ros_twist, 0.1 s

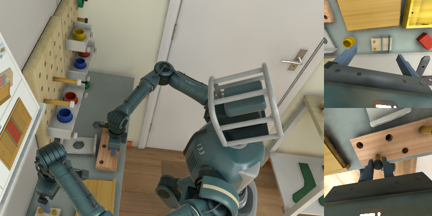R 446 -2 72, 0 0 -100, 26 -96 0, 23. L 511 328 243, 0 0 -100, 0 100 0, 110. Base. Camera 228 693 1133, 6 -69 -72, -94 -28 18

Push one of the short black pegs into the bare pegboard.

right_twist: {linear: {x: 0.000, y: -0.001, z: 0.025}, angular: {x: 0.00, y: 0.00, z: 0.00}}
right_gripper: {position: 0.001}
left_twist: {linear: {x: 0.000, y: 0.000, z: 0.000}, angular: {x: 0.00, y: 0.00, z: 0.00}}
left_gripper: {position: 0.110}
cmd_vel: {linear: {x: 0.000, y: 0.000}, angular: {z: 0.00}}
